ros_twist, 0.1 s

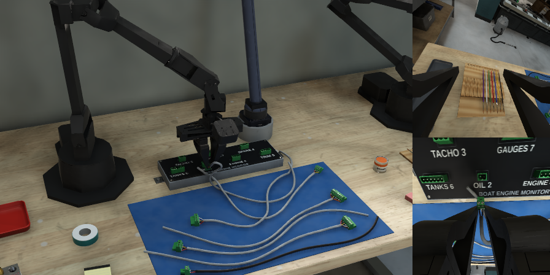R 179 -203 57, 11 -3 -99, -1 100 -3, 9. L 282 487 193, 81 -20 -55, -3 -95 31, 66. Camera 1178 -603 785, -80 31 -52, 36 93 1

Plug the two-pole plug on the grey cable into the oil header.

right_twist: {linear: {x: -0.001, y: -0.001, z: 0.000}, angular: {x: 0.06, y: -0.05, z: -0.09}}
right_gripper: {position: 0.000}
left_twist: {linear: {x: 0.000, y: 0.000, z: 0.000}, angular: {x: 0.00, y: 0.00, z: 0.00}}
left_gripper: {position: 0.066}
